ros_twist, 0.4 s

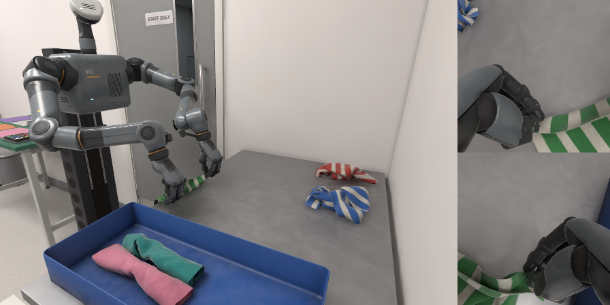R 643 -199 855, -30 0 -95, 95 0 -30, 0, tips 16 45 121, 24 57 124, 6 55 124, -13 51 121. L 644 12 856, -30 0 -95, -95 0 30, 0, tips 17 -50 119, 24 -56 124, 6 -58 125, -13 -52 121. Base. Camera 1166 -758 1260, -45 83 -32, 88 48 0

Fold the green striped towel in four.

right_twist: {linear: {x: 0.000, y: 0.000, z: 0.000}, angular: {x: 0.00, y: 0.00, z: 0.00}}
right_gripper: {position: 0.000}
right_thumb: {thumb_x: 0.000, thumb_y: 0.000, thumb_z: 0.000}
right_index: {index_x: 0.000, index_y: 0.000, index_z: 0.000}
right_middle: {middle_x: 0.000, middle_y: 0.000, middle_z: 0.000}
right_ring: {ring_x: 0.000, ring_y: 0.000, ring_z: 0.000}
left_twist: {linear: {x: 0.000, y: 0.000, z: 0.000}, angular: {x: 0.00, y: 0.00, z: 0.00}}
left_gripper: {position: 0.000}
left_thumb: {thumb_x: 0.000, thumb_y: 0.000, thumb_z: 0.000}
left_index: {index_x: 0.000, index_y: 0.000, index_z: 0.000}
left_middle: {middle_x: 0.000, middle_y: 0.000, middle_z: 0.000}
left_ring: {ring_x: 0.000, ring_y: 0.000, ring_z: 0.000}
cmd_vel: {linear: {x: 0.124, y: 0.000}, angular: {z: 0.000}}
